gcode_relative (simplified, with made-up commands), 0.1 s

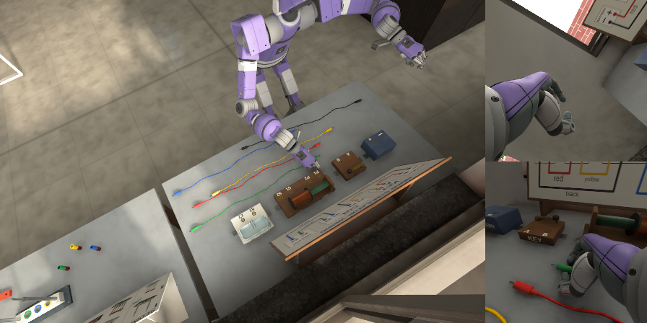R 615 -158 -4, 0 52 -86, 100 3 1, 13, tips 18 28 105, 17 67 107, 6 43 74, -10 40 66. L 552 370 245, 50 40 -77, -87 16 -47, 14, tips 17 -27 107, 18 -67 108, 6 -44 74, -10 -40 66. Base. Camera 1037 -615 1158, -45 12 -88, 46 88 -12

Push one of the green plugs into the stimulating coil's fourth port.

T1 G91 G1 X0.0 Y0.0 Z0.0 A0.0 B0.0 C0.0 S13.3
